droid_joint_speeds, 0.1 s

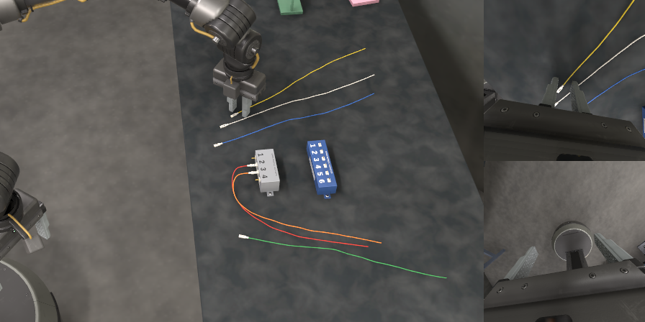R joints 138 -9 -133 104 -30 36 -156, 457 8 181, 0 0 -100, 0 -100 0, 110. L joints 107 56 -137 63 -64 21 -170, 517 637 15, 1 3 -100, 100 2 1, 25. Torso joints 668. Camera 1084 -360 1229, -31 55 -78, 86 51 2

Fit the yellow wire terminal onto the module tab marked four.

[-0.01, -0.01, 0.00, -0.02, 0.00, 0.01, 0.00, 0.00, -0.04, -0.02, 0.00, -0.05, 0.02, 0.03, -0.01, 0.78, 0.000]
